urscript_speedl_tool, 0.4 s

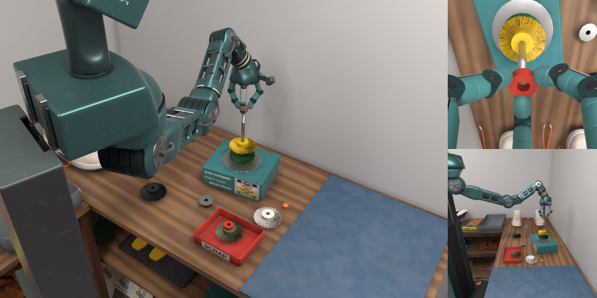R 66 757 1240, 0 100 0, -92 0 -39, 23, tips 0 -20 152, 18 10 152, -16 9 152. Base. Camera 1839, 0 60 80, 100 0 0

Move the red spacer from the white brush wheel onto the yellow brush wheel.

speedl(in_tool([-0.003, -0.002, 0.052, 0.00, 0.00, 0.00]), a=5)
rq_move(241)
set_thumb([0.000, 0.000, 0.000])
set_index([0.000, 0.000, 0.000])
set_middle([0.000, 0.000, 0.000])
set_base([0.000, 0.000, 0.000])
